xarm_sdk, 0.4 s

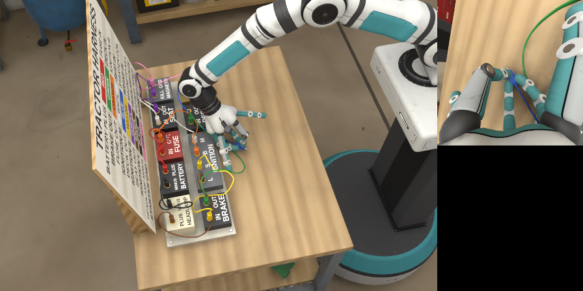R 584 9 25, -45 38 -81, 62 -52 -58, 13, tips 0 -10 143, 109 -36 132, 12 11 145, -12 11 145, -109 -35 133. Base. Camera 731 747 1171, -6 -55 -84, -98 18 -5
arm.set_servo_cartesian([584.4, 8.5, 24.6, -144.3, 0.0, 49.9])
arm.set_gripper_position(68)
arm.move_thumb(0.0, -10.4, 142.7)
arm.move_index(109.0, -35.5, 132.2)
arm.move_middle(11.8, 10.9, 144.9)
arm.move_ring(-12.0, 11.2, 145.0)
arm.move_little(-108.9, -35.4, 132.8)
base.move(0.0, 0.0, 0.0)

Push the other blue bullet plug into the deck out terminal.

arm.set_servo_cartesian([584.4, 8.5, 51.0, -144.3, 0.0, 49.9])
arm.set_gripper_position(115)
arm.move_thumb(0.0, -18.3, 146.8)
arm.move_index(113.0, -36.5, 129.2)
arm.move_middle(10.8, 16.2, 147.3)
arm.move_ring(-11.2, 15.6, 147.4)
arm.move_little(-112.9, -36.4, 128.8)
